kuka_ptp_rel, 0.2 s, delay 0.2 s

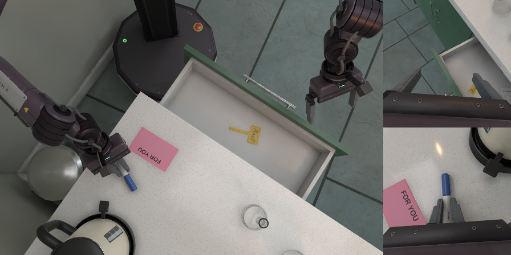R joints 53 47 -60 95 -61 -30 -85, 592 -179 928, 46 18 -87, 37 -93 0, 15. L joints 62 79 -62 109 -63 -25 -59, 551 401 1026, 56 10 -82, 18 -98 0, 110. Torso joints 779. Camera 651 7 1913, -14 3 -99, 19 98 0

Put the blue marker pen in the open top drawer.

R: PTP_REL {A1 0.78, A2 1.25, A3 1.12, A4 3.03, A5 -3.05, A6 0.20, A7 3.00}
R: GRIP(0.3)
